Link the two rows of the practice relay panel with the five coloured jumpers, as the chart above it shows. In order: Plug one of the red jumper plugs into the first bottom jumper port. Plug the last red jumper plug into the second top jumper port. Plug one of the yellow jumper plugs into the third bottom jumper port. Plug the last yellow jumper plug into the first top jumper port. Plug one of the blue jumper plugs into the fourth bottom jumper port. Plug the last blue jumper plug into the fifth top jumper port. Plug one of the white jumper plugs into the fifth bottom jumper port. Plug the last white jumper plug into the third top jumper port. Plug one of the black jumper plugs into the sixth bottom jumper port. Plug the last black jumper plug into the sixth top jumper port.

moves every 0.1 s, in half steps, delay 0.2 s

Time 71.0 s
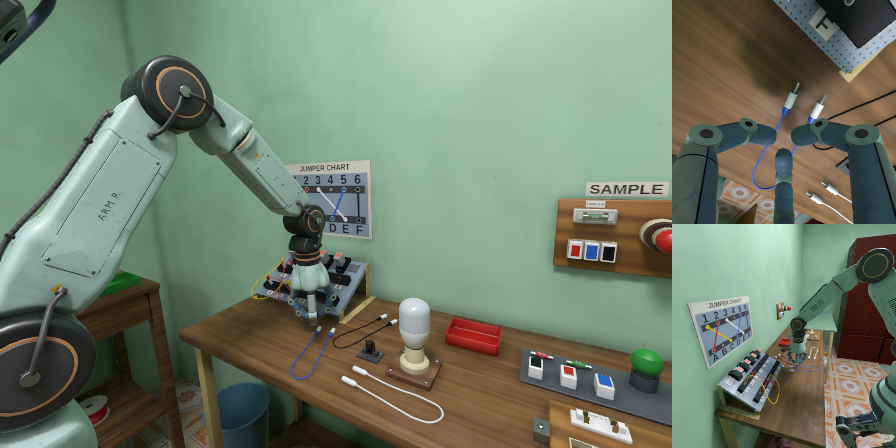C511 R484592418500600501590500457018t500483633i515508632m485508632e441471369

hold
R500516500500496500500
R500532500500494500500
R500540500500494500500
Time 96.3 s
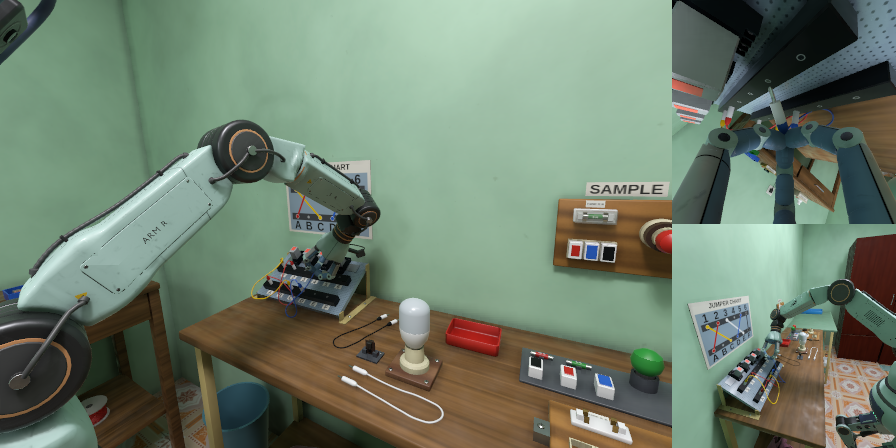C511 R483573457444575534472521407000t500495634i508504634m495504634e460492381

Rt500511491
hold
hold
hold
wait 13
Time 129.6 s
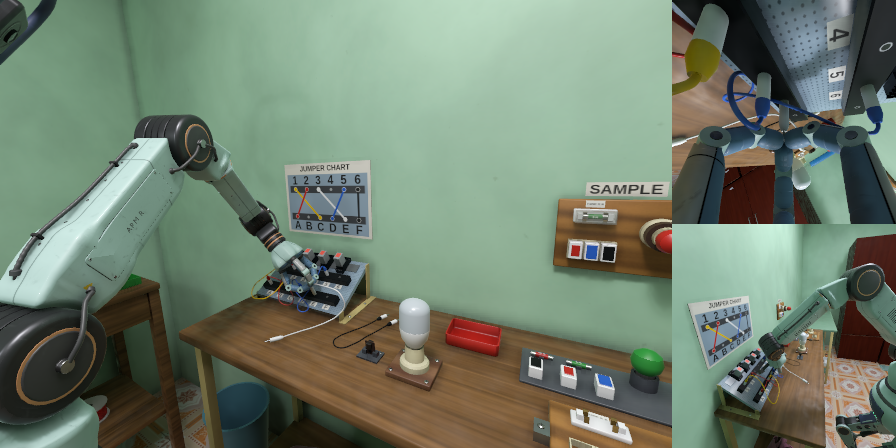C511 R482581447562575475577437502008t500487632i511506632m490506632e428485393

Rt500498500i502501500m498501500
R497498500
R494492503m498501500
R491482510
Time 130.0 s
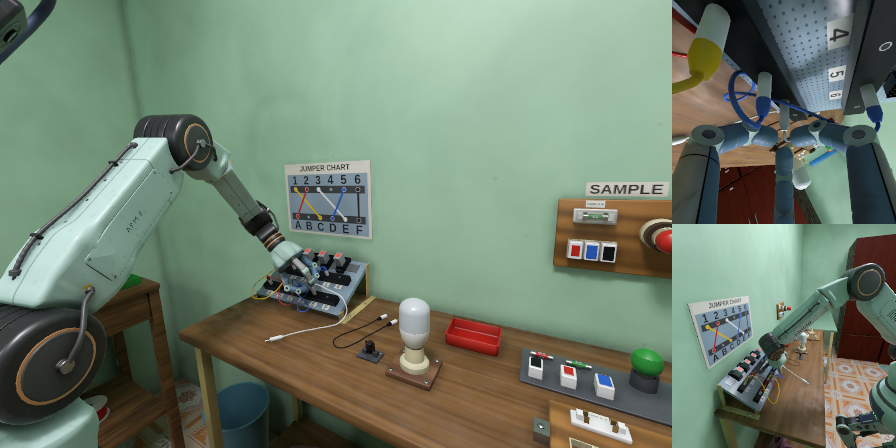C511 R481581447562575475577437502015t500484633i514508633m487508632e428485393

R489472517
R488460525
R484452526
R478458510496494507500
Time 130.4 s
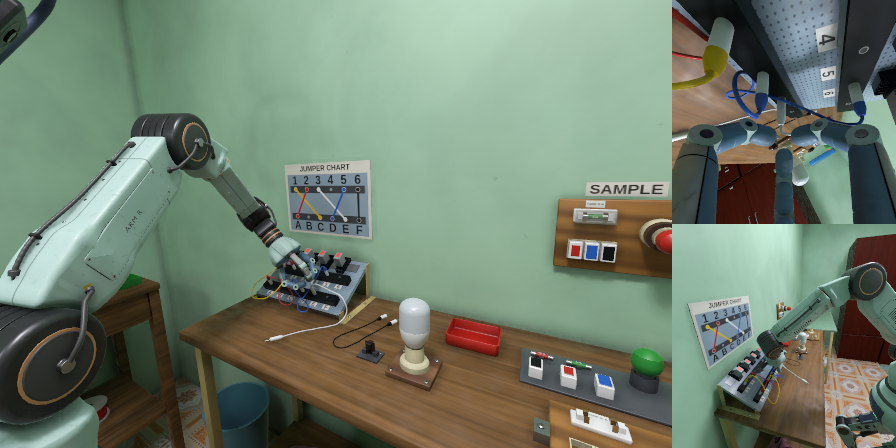C511 R479576450562575475577437502018t500483633i515508632m485509633e427484393

R475474486492486515500
R479494464491478522500
R482510451490470529500
R488520448489464533500
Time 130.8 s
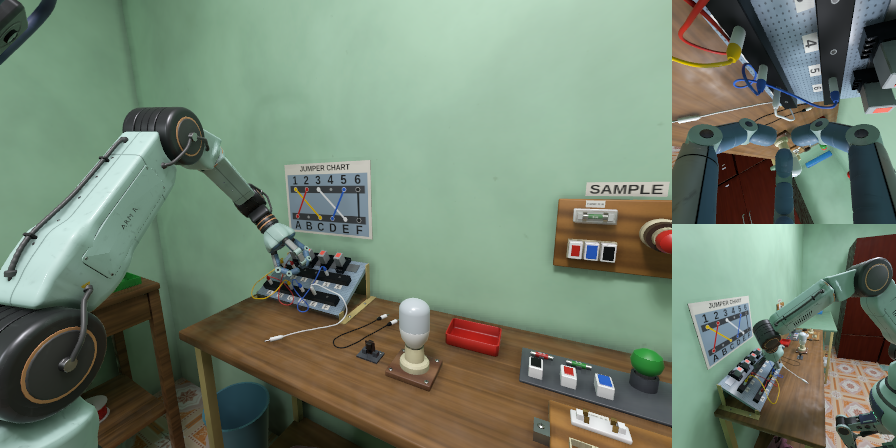C511 R474569450558578477582443511018t500483633i515508632m485509633e426479387

R489524450487460535500
R489526450489460533500
R491528448492458533500
R492528452494456533500
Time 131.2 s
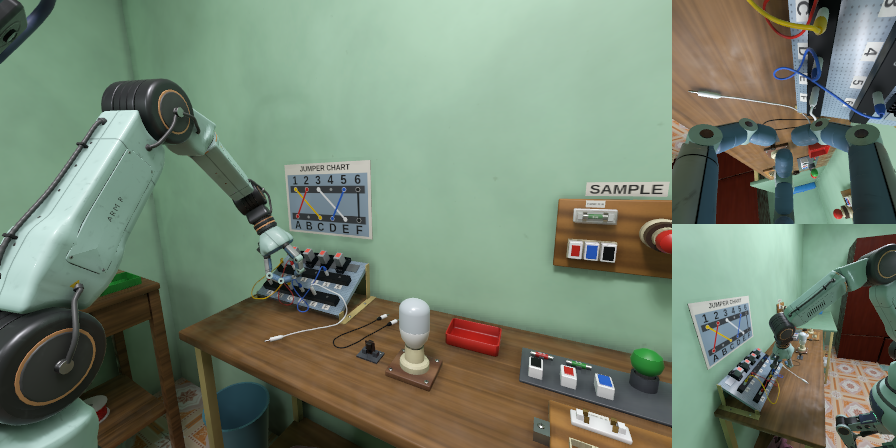C511 R471574439542589484586466538018t500483633i515508632m485509633e427471376

R494530454497456533500
R494534454499456531500
R495536455500454530500
R495540458503456527500
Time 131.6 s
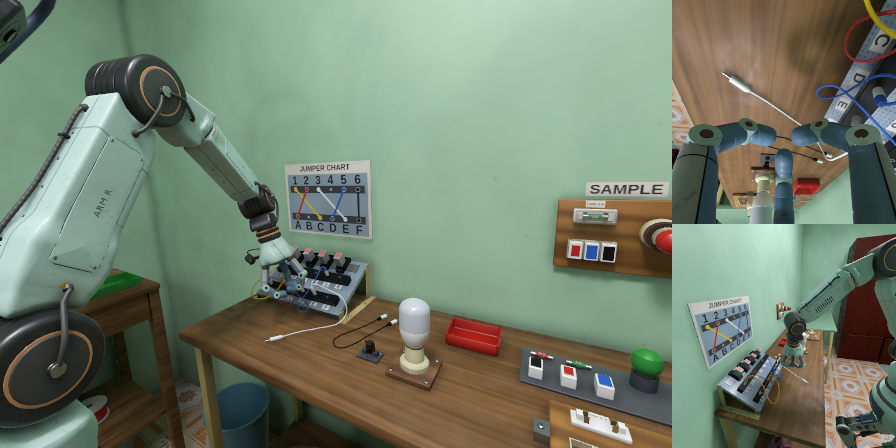C511 R468581429523597492574488566018t500483633i515508632m485509633e429467369

R495540463505460524500
R499536475504466520500
R499528486502476513500
R500516494502488507500
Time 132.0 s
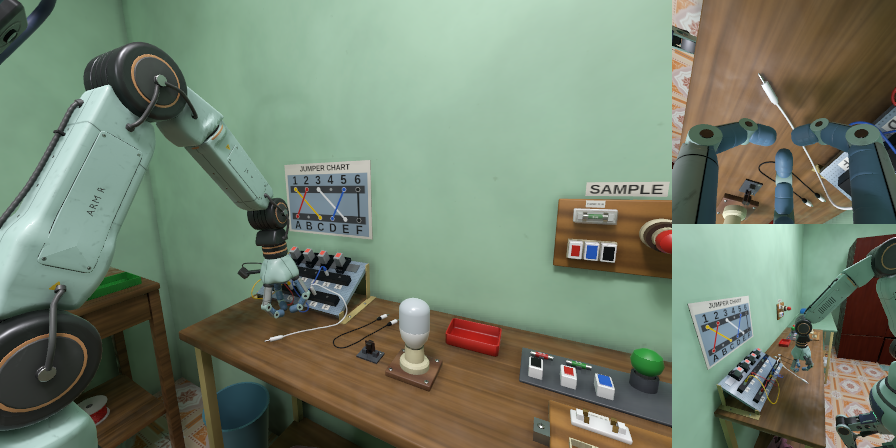C511 R467590420503600499549499587018t500483633i515508632m485509633e433467367

hold
hold
hold
R499518501500504500500
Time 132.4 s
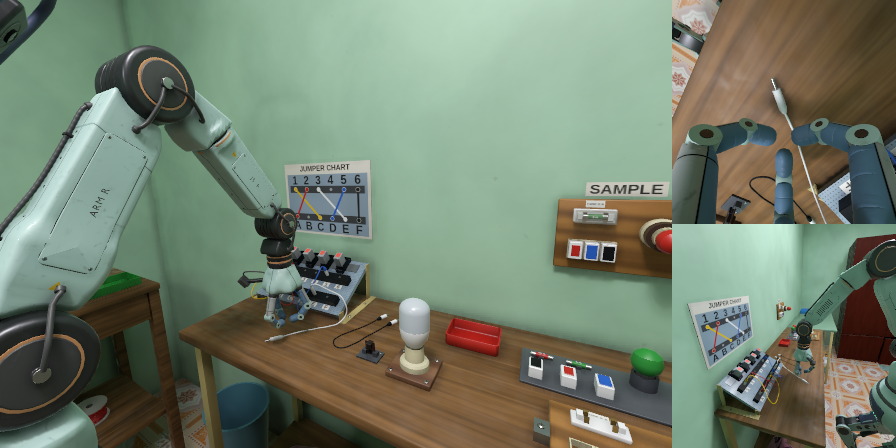C511 R466592419500600501544500590018t500483633i515508632m485509633e434468367

R497534503500508500500
R499540501500510500500
R499540499500510500500
R500532500500508500500
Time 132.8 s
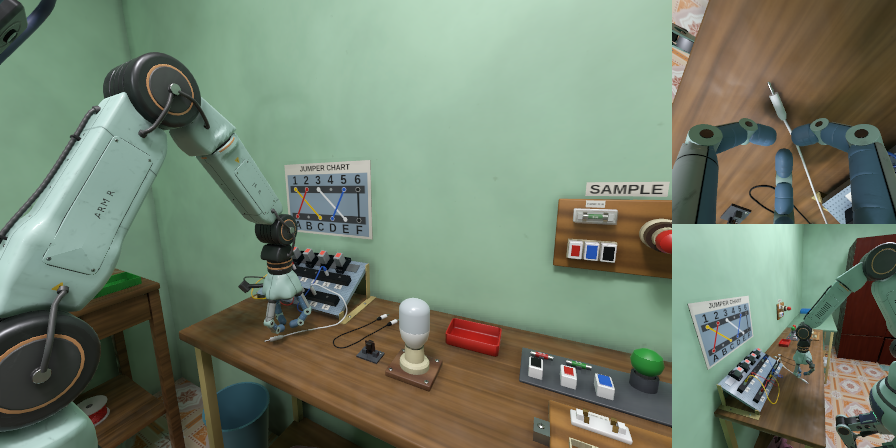C511 R466598419500600500549500587018t500483633i515508632m485509633e436470371

R500522500
R500510500
hold
hold
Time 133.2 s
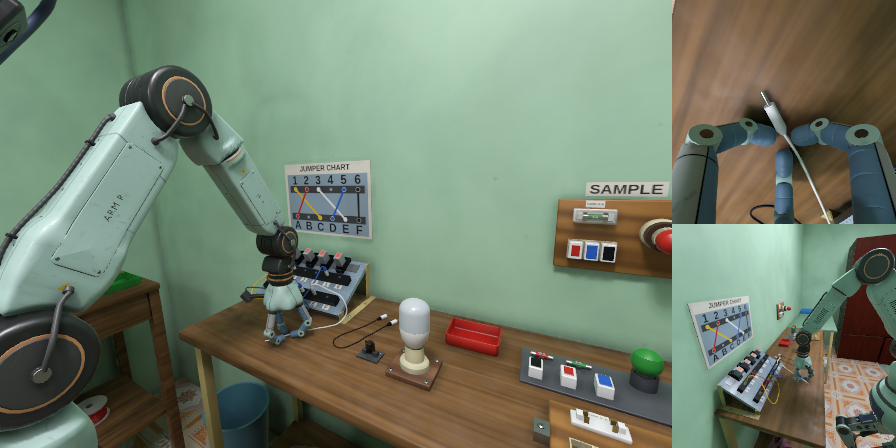C511 R466603419500600500552500585018t500483633i515508632m485509633e437472373

Rt500506500i496498500m504497500
R500502500
Ri496498500m504498500
Rt500505500i496498500m505498500
Rt500504500i496498500m505498500
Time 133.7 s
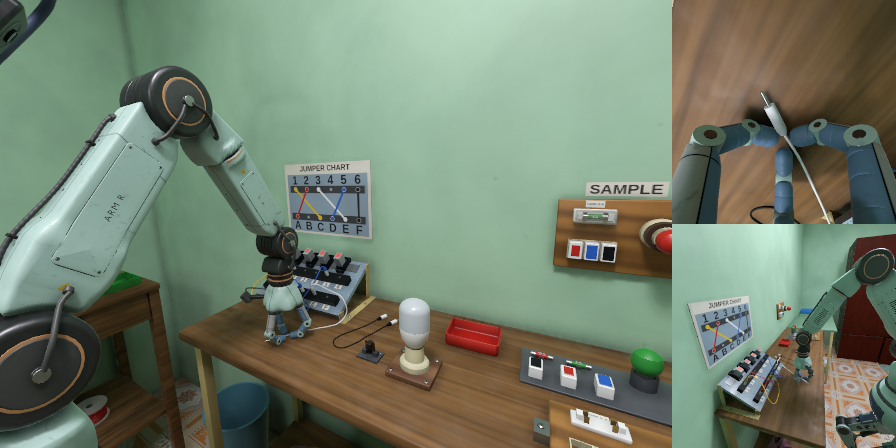C511 R466603419500600500552500585010t500488633i512507633m488506633e437472374

Rt500505500i496497500m504497500
Rt500505500i495497500m505497500
Rt500505499i495497499m505497499
R500502500t500506499i494497499m506497499
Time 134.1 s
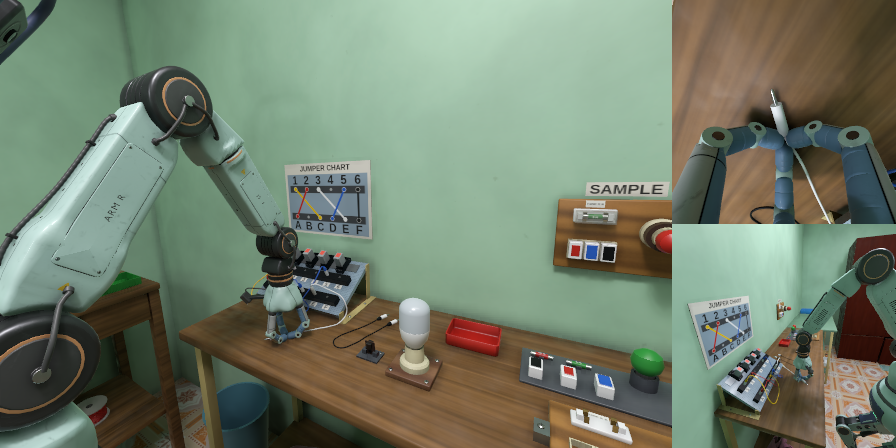C511 R466603419500600500552500585003t500492633i510505634m492505633e437472373

Rt500506499i498499498m506497498
Rt500505497i493496495m507496495
Rt500513489i482490484m517490484
Rt500519482i474485473m525485472
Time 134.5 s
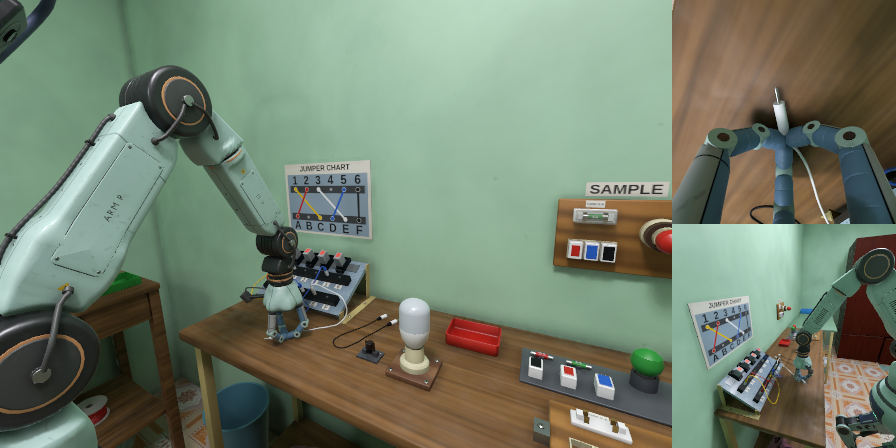C511 R466603419500600500552500585000t500495634i509505635m494504635e437472373

Rt500521480i472484469m527484468
Rt500519483i475485473m525485472
Rt500516487i480488480m521486479
Rt500515488i480488481m520487480
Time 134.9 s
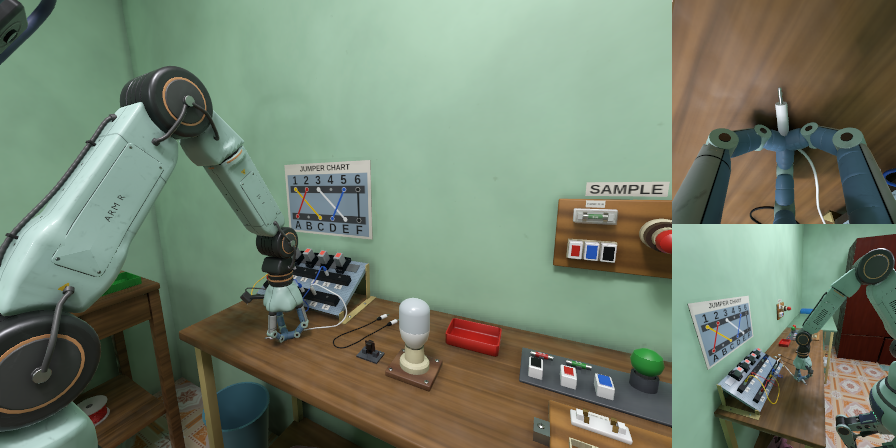C511 R466603419500600500552500585000t500496632i506504633m495505633e437472374

Rt500516487i479487480m521486479
Ri480488480
Ri479487479m521486478
Rt500518485i477486476m523485475
Rt500519482i475485472m525484471
Rt500517486i478487478m522486477
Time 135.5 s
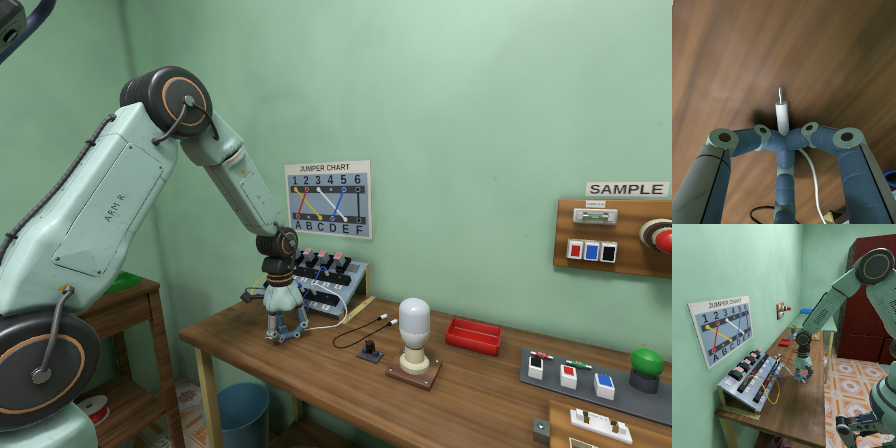C511 R466603419500600500552500585000t500496633i507504633m495505633e437472373

Rt500515488i480488481m520487480
Rt500516486i479487479m521486478
R499496501t500519483i476486474m524484473
R496484504t500517486i478487478m522486477
R492468509501502496500t500514489i482489483m518488482
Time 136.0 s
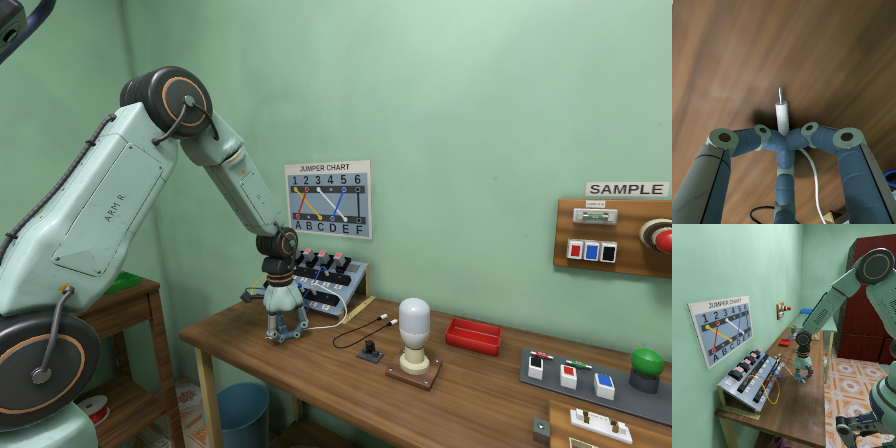C511 R466603419500600500552500585000t500496633i507504633m495505633e437472373

R488456513504508490500t500510492i486491488m514490487
R487444520508514480500
R487434532510520471500
R491426543513526468500m514490487
